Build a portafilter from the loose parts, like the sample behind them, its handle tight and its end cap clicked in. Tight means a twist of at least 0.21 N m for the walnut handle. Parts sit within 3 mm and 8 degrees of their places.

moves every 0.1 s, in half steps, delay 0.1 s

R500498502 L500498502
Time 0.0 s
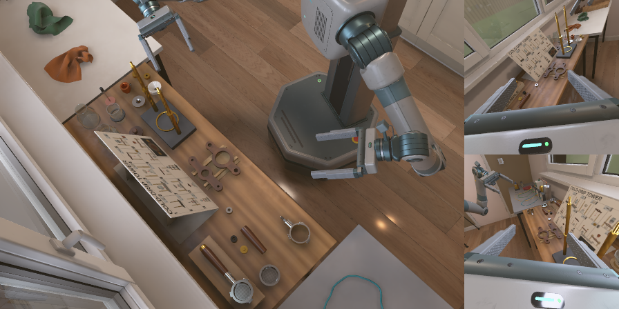C566 R425774465540538417409527468128e440798575 L536773370408538511520521596128e636821384

R500494502 L500494502
R501484504e500486498 L500482502e500484498
R503468504e500470500 L503466504e500468500
R503450504e500452500 L503448504e500452498
R503438504e498442498 L503436504e499440494
R501432504e497438496 L501432504e498436490
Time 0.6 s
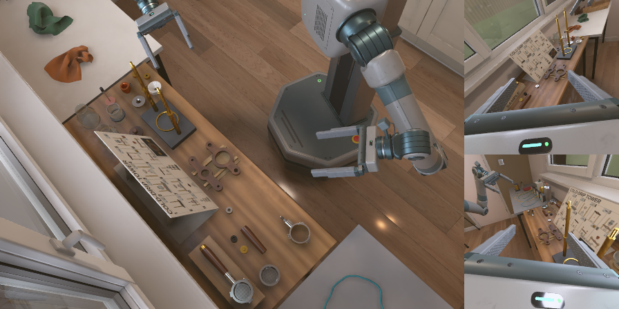C566 R425769465540538417409527468128e440794575 L536769370408538511520521596128e636816383

R500438502e497442496 L500438502e499440494
R500444502e500446498 L500444502e500446498
R500446502e500448498 L500446502e500448500
R501444504e500448498 L503444504e500446500
R503446504e500448498 L503446504e500448500
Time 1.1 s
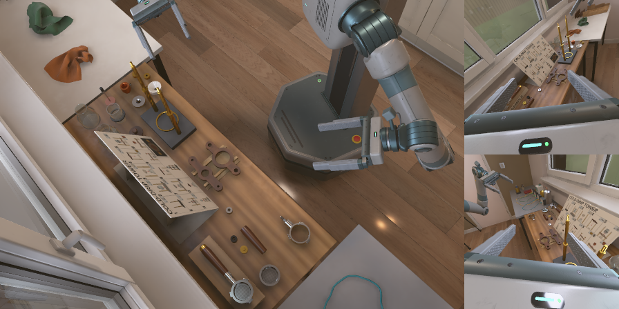C566 R425756465540538417409527468128e439781575 L536756370408538511520521596128e636803382

R503448504e500450500 L503448504e500450500
R502452502e500452500 L501450504e500452500
R500458502e502456500 L500458502e499456504
R500470502e504468499 L500470502e500468508
hold
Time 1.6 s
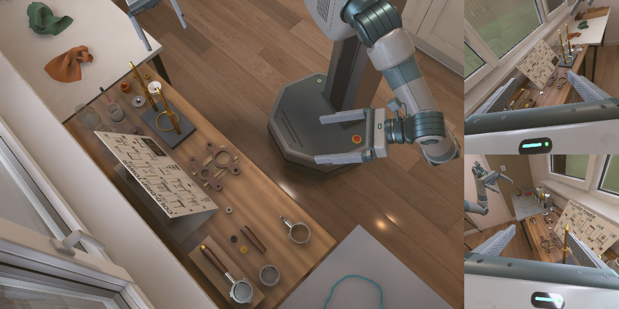C566 R425745465540538417409527468128e439770575 L536745370408538511520521596128e636793382

hold
hold
hold
hold
hold
B500503502
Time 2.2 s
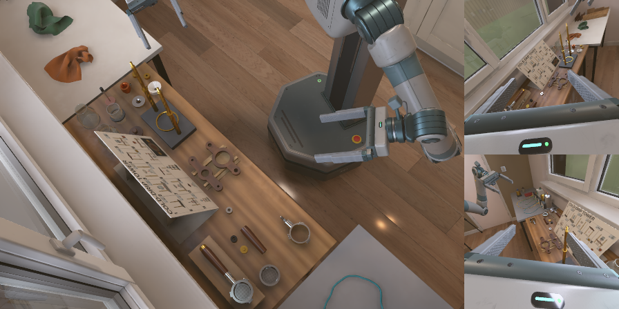C566 R425744465540538417409527468128e440768575 L536743370408538511520521596128e636791384

B498510506
R502498502 B496522513
B493534520
B491544527
B489552532
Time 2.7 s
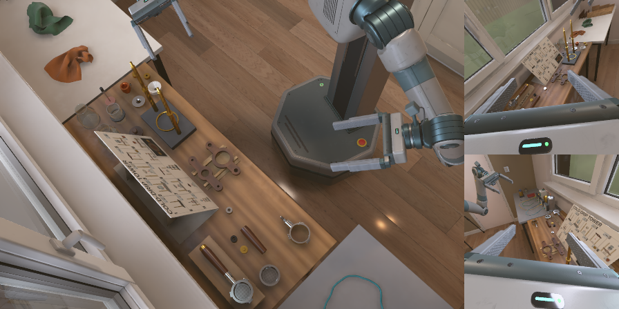C566 R433744450544537418411527464128e442768564 L548743360408538507516521596128e645791379

B488559536
B487563539
B486565541
B486566542
B486565540
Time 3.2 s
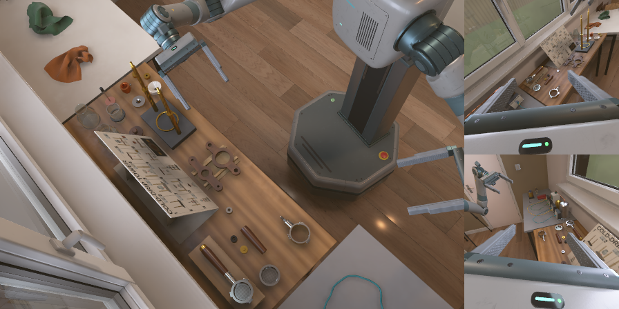C566 R464744404555538426417527452128e456768520 L590743330408538494502521598128e681791364

B487561538
B488554534
B491546529
B493537523
B495526517
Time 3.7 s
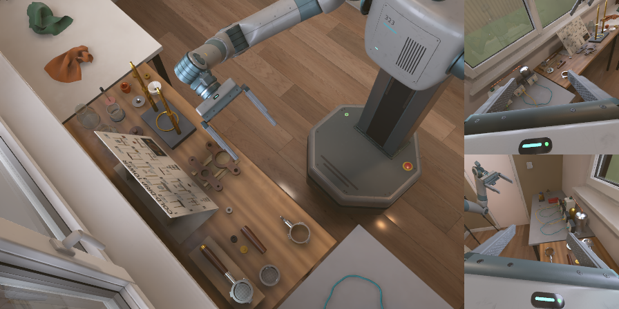C566 R497743366564538433423527442128e475768479 L631744309409538483490521597128e719791354

B497515509
L497496507
hold
hold
hold
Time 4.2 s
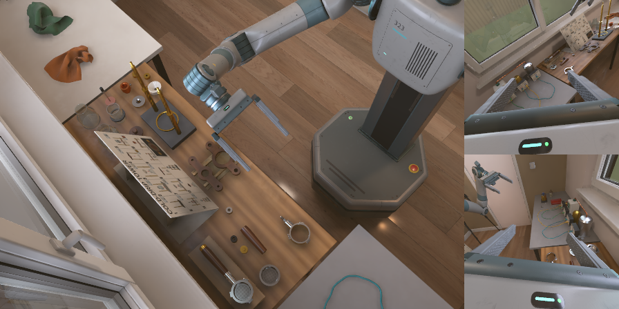C566 R502744361565538434424527440128e480768470 L638743307410538480488521597128e728790352

hold
hold
hold
hold
hold
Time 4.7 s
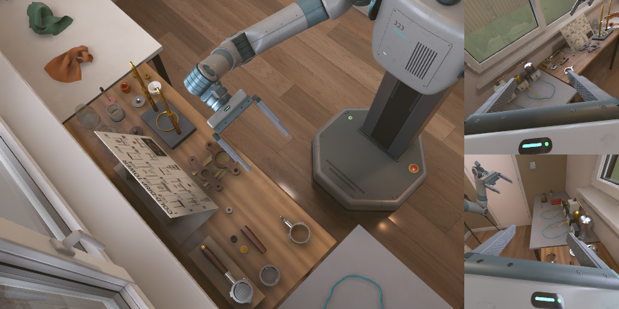C566 R503744360565538434424527440128e480768469 L638743306410538480488521597128e728791352

R494516501502504502493 L487510505500502498500
R487536499505510505479 L471524508499506496494
R477564497510518508500 L447542511500510492500
R467582497512524510483 L429554515500514490495
R458604496515528513500 L414568518501518487500
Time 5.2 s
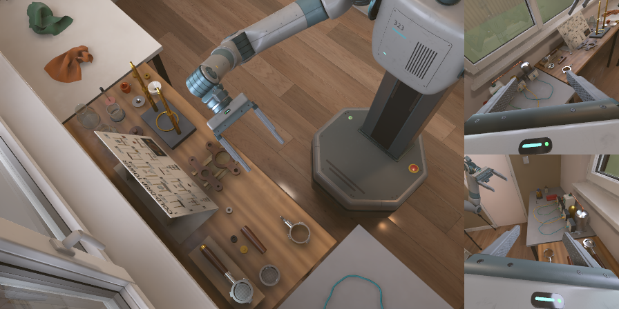C566 R500751359560542432420527447093e480770472 L632748307410541484492521597117e727791352

R452618496517532515482 L406578519501520485495
R448624494515534515500 L400582521501522485500
R448626494515536515483 L398584521501522484495
R448626494515538515500 L398584519501522485500
R448626496515538515487e521540524 L398584519501522485495
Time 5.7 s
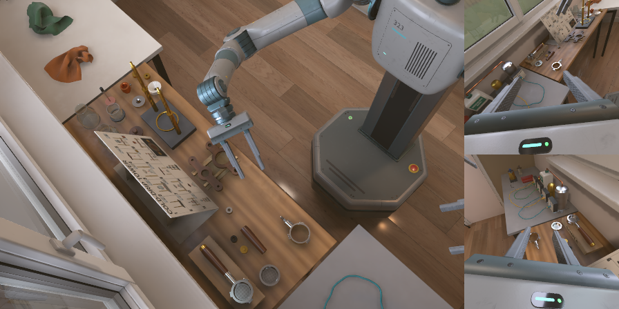C566 R489777358537556426407523471055e482776481 L611766311414550498510520597107e724789345

R448626496515538515500 L400584519501522485500
R448626496513538516496 L400584519499522486496
R448624496511540516500 L400584519501522487500
R448624496510540516500 L400584519501522487495
R449622498510540516500 L400584519501522487500
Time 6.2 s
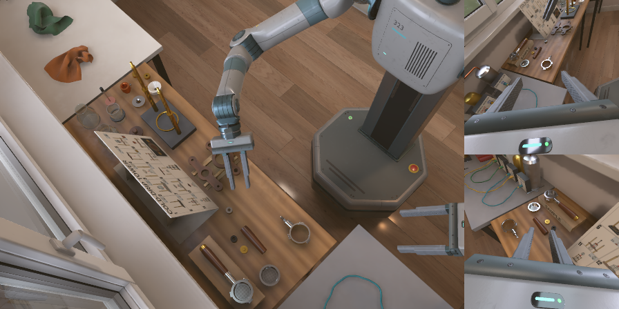C566 R478805356508567426401513501038e487785486 L589785315420559513528517594093e715785332

R449620498509538514500 L400582519501522487500
R455608499509534512500 L400582519501522487500e377546466
R459594500507530513500 L399582517501522487500
R469570500504524511500 L398582519502524489500
R478552502504518507500 L398582519502524489497
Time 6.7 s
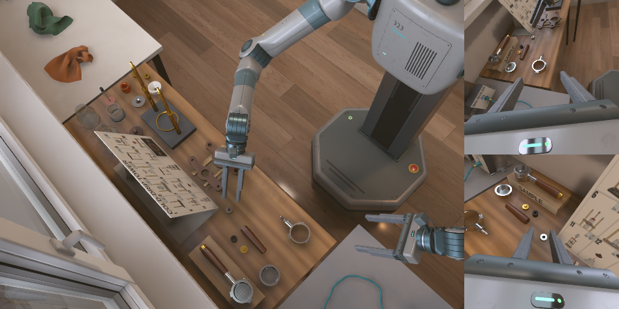C566 R468829355483571431404503527038e495795484 L567803318430566527545512588093e692791323

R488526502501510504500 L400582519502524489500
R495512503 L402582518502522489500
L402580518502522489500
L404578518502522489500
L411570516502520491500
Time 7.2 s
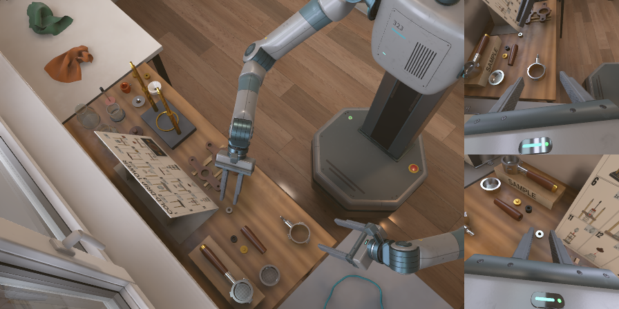C566 R465834355477571433405500533038e498799483 L545822322441570541561505579090e665798321

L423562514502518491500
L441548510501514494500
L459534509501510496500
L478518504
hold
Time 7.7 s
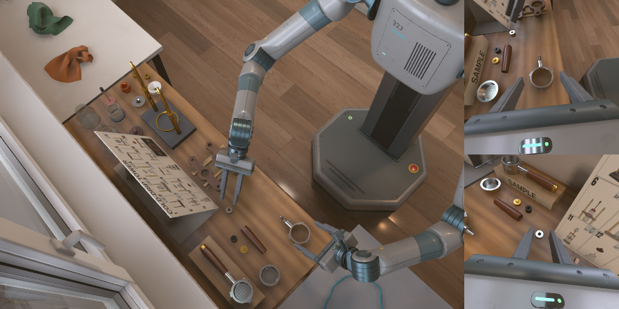C566 R465834355477571433405500533038e498799483 L530834324451572550571500571090e643798322

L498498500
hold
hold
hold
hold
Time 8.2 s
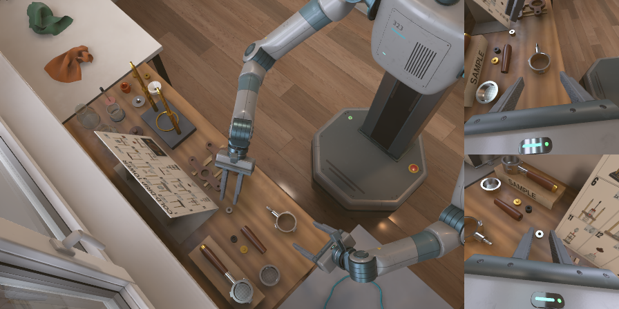C566 R465834355477571433405500533038e498799483 L530834324451572549571500571090e641798322

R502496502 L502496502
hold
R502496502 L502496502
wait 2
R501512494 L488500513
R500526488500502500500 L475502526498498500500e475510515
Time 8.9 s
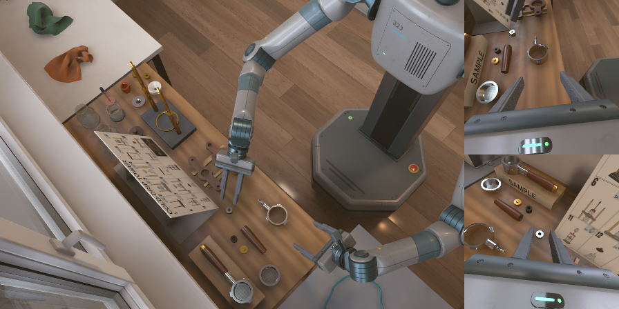C566 R465834355477571433405500533038e498799483 L530834324451572549571500571090e642798322

R498542482 L456506544
R498546480 L442510557500496500500
R496544480 L429512570500496500500
R496540482 L423516573
R497532486 L432526565498496500500
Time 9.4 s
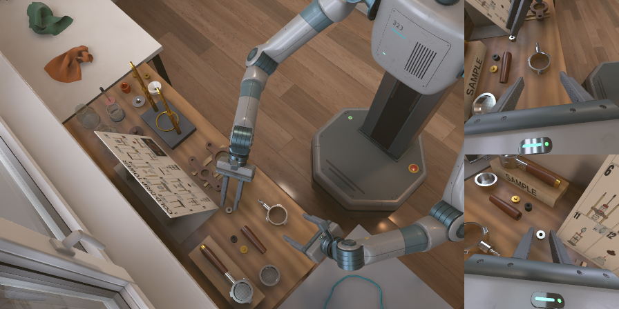C566 R465842352477571434406500533038e501801479 L520836333450572548569500572090e634801327

R498526490 L447538552
R499514494 L467544536
R502506498 L479542525e473514528
L487536515e480512522
L490530510500500500500e483510518
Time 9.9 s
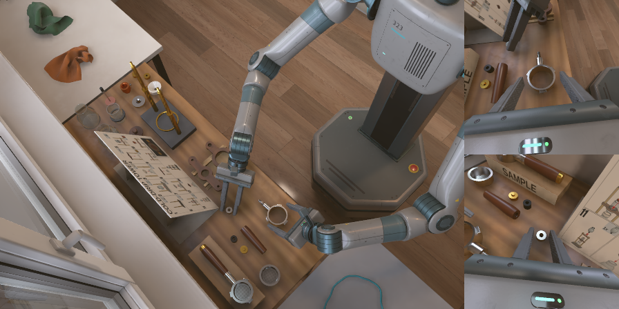C566 R464848349477571433406500533038e502802477 L509844344449572547568500573090e625804333

L495518505
hold
L502500502
R502496502500500500462 L502498502500500500460
L502498502500500500460
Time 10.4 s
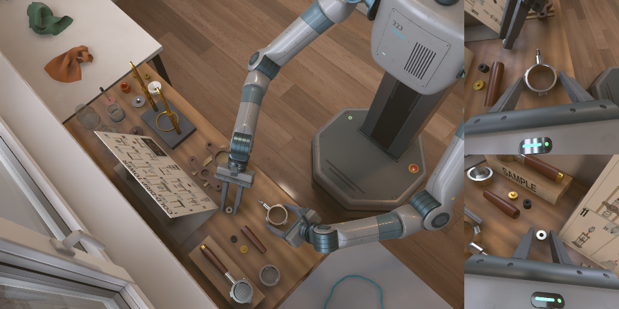C566 R464848349477571433406500533038e502803477 L507848345449572547568500573090e624805336

L502498500500500500460
L500498502500500500490
L500498502500500500490
L500498502500500500490
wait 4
R502482500 L502482500
R502462500 L502464500
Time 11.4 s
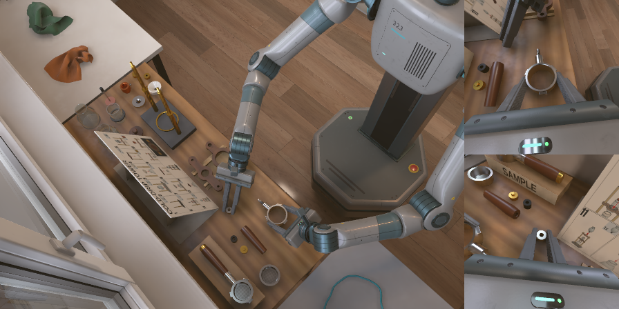C566 R464847349477571434406500533022e502803477 L508848345450572547568500573071e624805336

R506436501496502499500 L501438496499500504500
R517418503489504494500 L504422489498502511500
R537414502472508485500 L510416467495508526500
R554418503454514477500 L515418446492514540500
R564430501443516471500 L520426427487516554500
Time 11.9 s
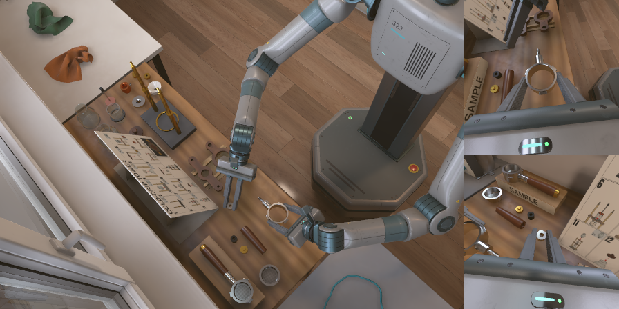C566 R468834349478566428407508536022e501802479 L508835342445569547570508571071e626803332

R564440501438516466500 L520432420484516561500e554510493
R557450500437514464500 L519440425483514557500
R549458500437510460500 L517450435483510548500
R542464497437506460500 L512462450487506537500
R536466499439502460500 L509472465492504528500
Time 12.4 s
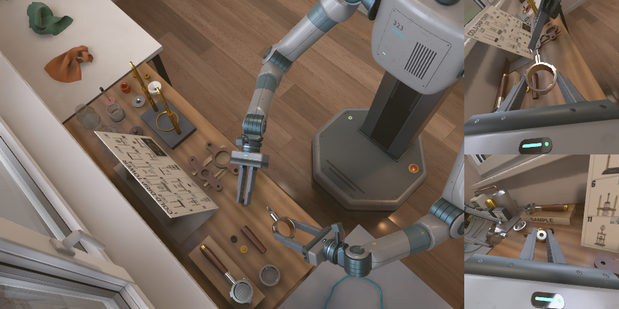C566 R480822349483533407419548532022e516814491 L512822326426548547567543561071e637804329

R531470500447500462500e489492535 L504482481
R527470503454498467500e450464533
R523472501461496471500 L502494500498500502500
R535462503461494469500
R546452505459492468500
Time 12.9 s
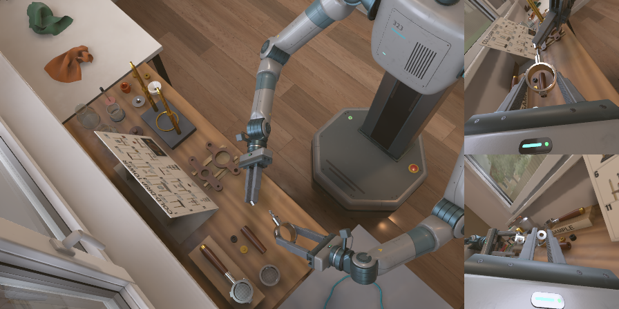C566 R486816348488501401435575508022e514813498 L513819322423543547563551558071e639805329

R554458495466492474500
R553474479478492484500
R544492466
R532500467
R522502477
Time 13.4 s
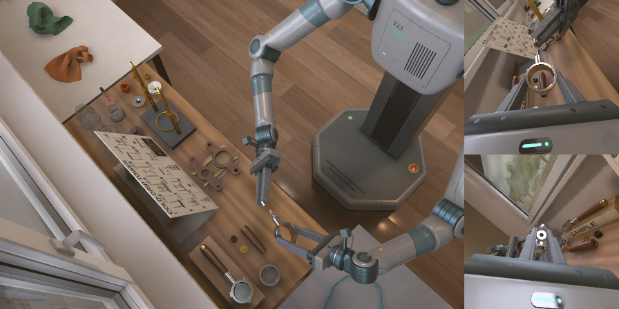C566 R496810345492484402447584491022e503804496 L513819322423543547563551558071e640805329

hold
hold
hold
R502498498
R505498495498498498500
R506498491
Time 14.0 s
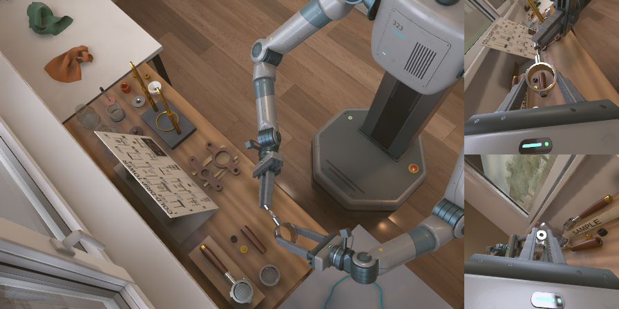C566 R498811343492484402447584491022e505806493 L513819322423543547563551558071e640805329

R508500490
R510500490
R512500487
R515502485
R516504480
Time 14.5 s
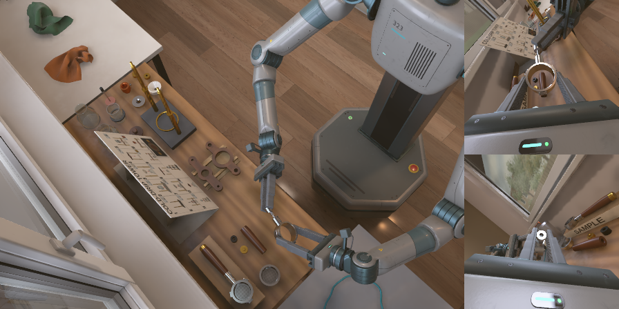C566 R499811340492483402448585489022e505806490 L513819322423543547563551558071e640805329

R515504483
R511502485
R508500490
R507498493
R505498497
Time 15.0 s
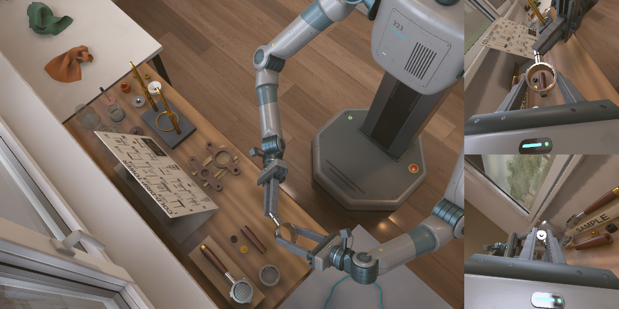C566 R502813336492483402448584489022e507808486 L513819322423543547563551558071e640805329

hold
hold
hold
hold
R500498502500500500514
hold
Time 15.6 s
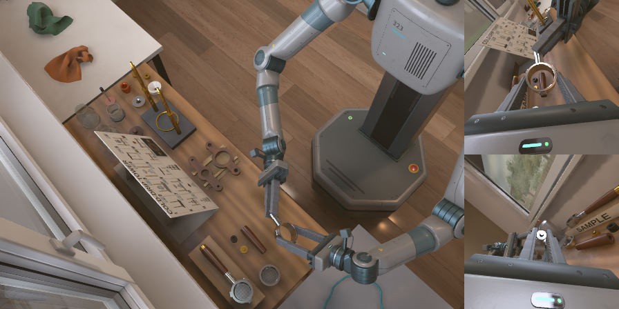C566 R502813336492483402448584490022e508808486 L513819322423543547563551558071e640805329

hold
L500496502
R500496512
R495496527e497496523
R489492543505498505500e488490541
R481486549513496514500
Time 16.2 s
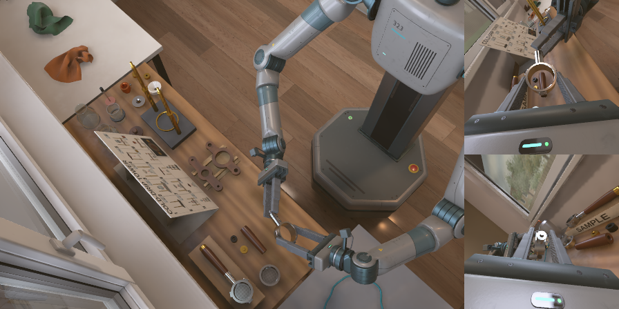C566 R502813337492483402448585490036e507808487 L513819322423543547563551558071e640805329

R475478538524492528503
R475474515535488542500
R471478500543482550500
R470490494546478554500
R465500497546474556503
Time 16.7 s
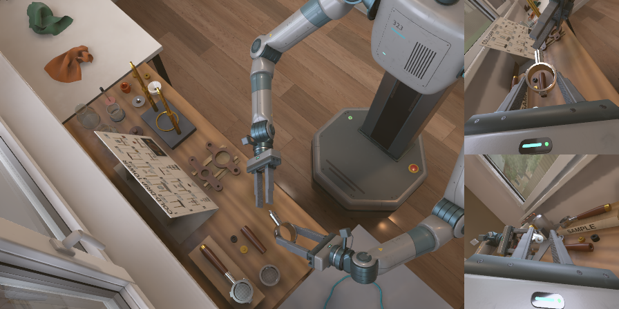C566 R497809343501502400431572501039e504805495 L513819322423543547563551558071e640805329

R462512502546470554500
R460520506544466554500
R460526506543462552500
R465532501541458551500
R469536496540454547500
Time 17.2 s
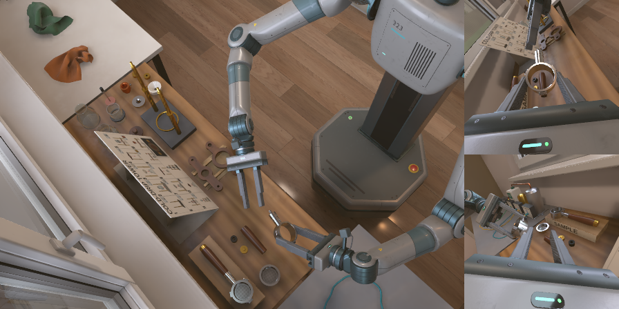C566 R488812343514537408407537501042e484781489 L512819322423543547563551558071e640805329

R473544489538450545503
R478546482535446542500
R483552475535444540500
R487554466534442538500
R490554461531444532500
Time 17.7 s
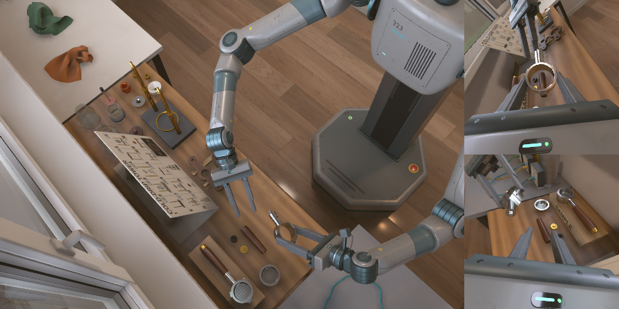C566 R481824339528569434406507467045e481767463 L512819322423543547563551558071e640805329

R496550460528448527500
R499540465523456522500
R501530473518466517500
R501518484511480512500
R501510494506490507500
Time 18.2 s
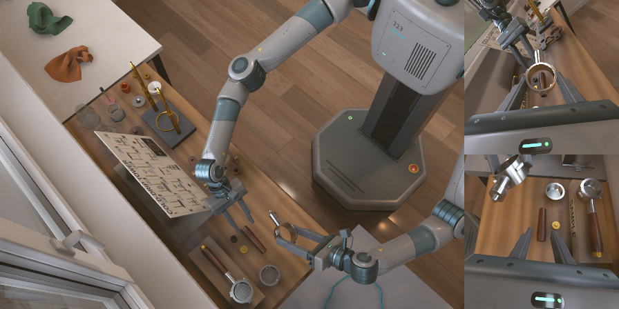C566 R480833331534584458421501439045e490762438 L513819322423543547563551558071e640805329

R500502502
hold
hold
hold
hold
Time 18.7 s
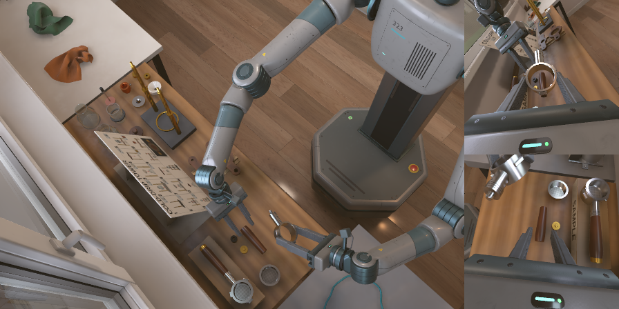C566 R480834330534586461424501435045e492761434 L513819322423543547563551558071e640805329

hold
hold
R503496505
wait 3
R504512499
R507528494
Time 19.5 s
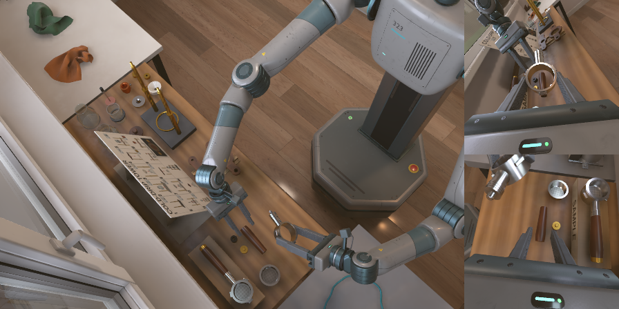C566 R480834331533586461424501435045e492761434 L513819322423543547563551558071e640805329

R512542491
R512546491498500500500
R513544493
R511540496
R509532496
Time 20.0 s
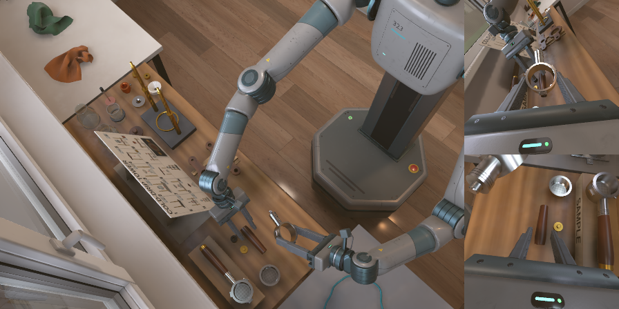C566 R482843328534586461424500435045e496764430 L513819322423543547563551558071e640805329

R507524496
R504514501
hold
hold
R503498505500500500460
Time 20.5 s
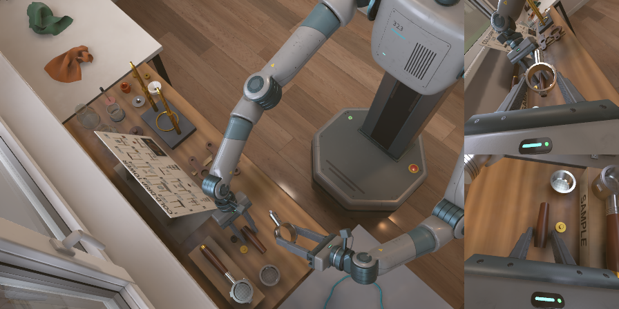C566 R483848327534586461424500435045e500767426 L513819322423543547563551558071e640805329

R503498505500500500460
R503496504500500500460
hold
hold
hold
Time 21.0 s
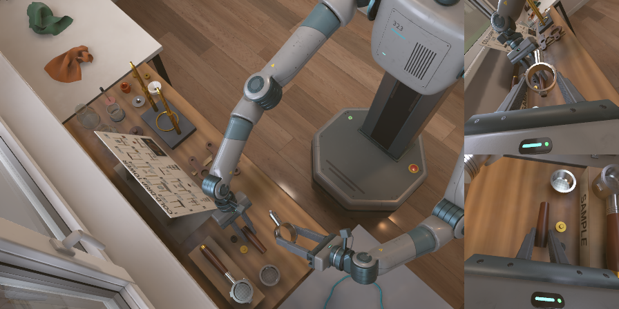C566 R483848327534586461424500435029e501766426 L513819322423543547563551558071e640805329

hold
hold
hold
R503494505
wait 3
R503478505
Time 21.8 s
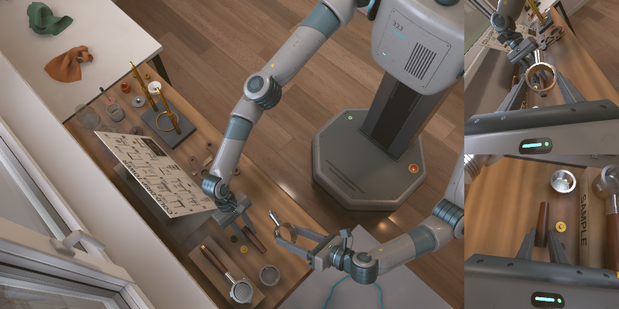C566 R483848327534586461424500435029e500766426 L513819322423543547563551558071e640805329

R503458505
R503434514497500505500
R505420524495500507500
R503428542493500514500
R504448556490500519500
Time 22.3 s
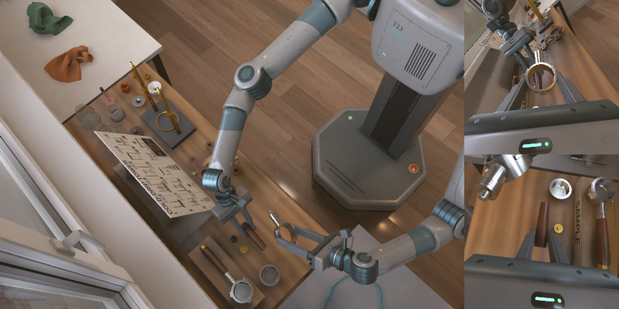C566 R483838329530586459424496435029e493764434 L513819322423543547563551558071e640805329

R506466568486500523500
R505464574485500526500
R504454587482500532500
R499440596481500539500
R500424600481500545500
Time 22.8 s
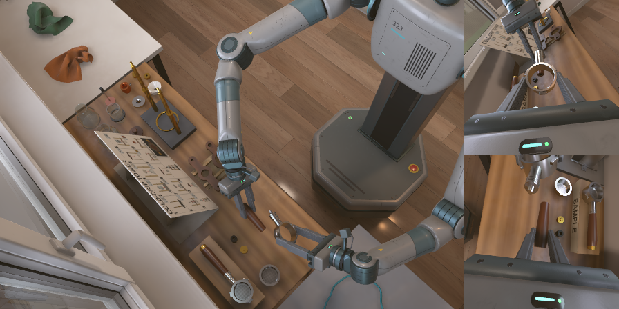C566 R483829345511586450426474438029e479760460 L513819322423543547563551558071e640805329

R503412595482502551500
R511406582483502555500
R518408558484504552500
R528430519488502541500
R534458487492502528500
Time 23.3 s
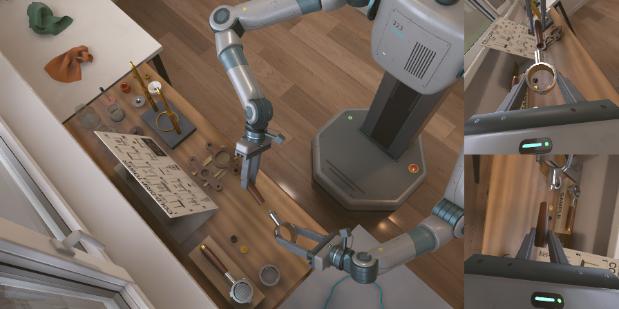C566 R485811362479577439442440445029e473753484 L513819322423543547563551558071e640805329

R532486469
R526500470
R517502482
hold
R502498500
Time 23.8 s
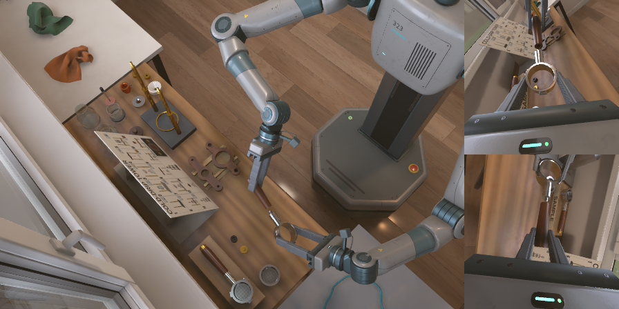C566 R490808357472573438447434447029e474755478 L513819322423543547563551558071e640805329

hold
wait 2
R502498502
R502500500
hold
hold
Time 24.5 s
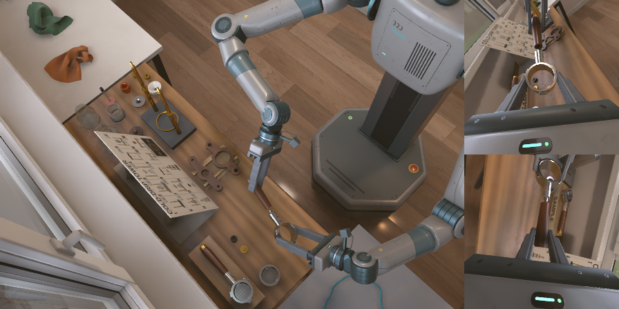C566 R490808357472573438447434447029e474756477 L513819322423543547563551558071e640805329

hold
R501500496498498500500
R502502491498496498500
R503502487
R506500489
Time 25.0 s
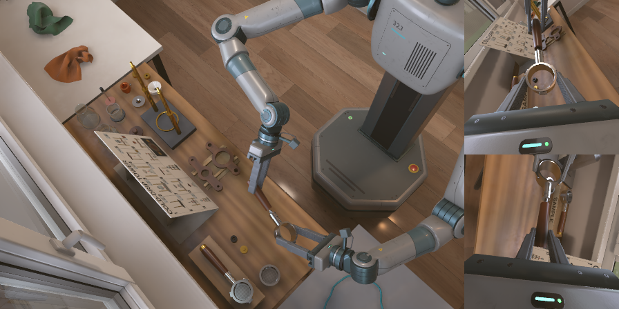C566 R490809356473573437448434446029e475756477 L513819322423543547563551558071e640805329

R508500490
R509500492502500498500
R505500495509504486500
R504500499519508472500
R502500502532512457500
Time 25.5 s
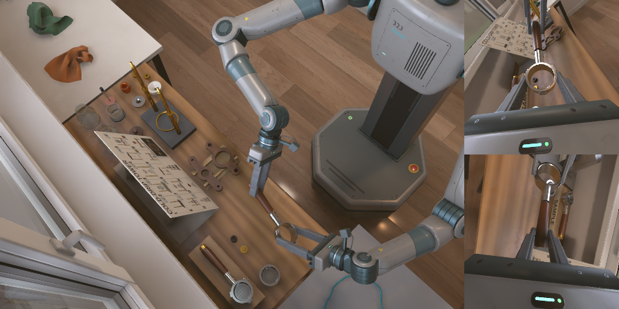C566 R491810354477576439444438445029e475756474 L513819322422543546563551558071e640805329

R504500501538516447500
R504498501543518440500
R505498503541518441500
R505496503538518445500
R505496503530516455500
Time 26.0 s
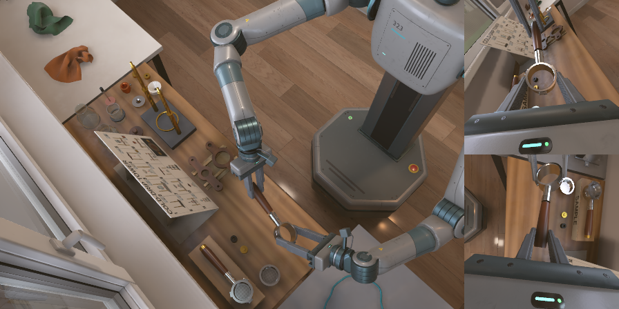C566 R491810354508594466422484440029e475748463 L512819322422543546563551559071e640805330

R501494506519510474500
R500494508508506488500
R498494509502502498500
hold
hold
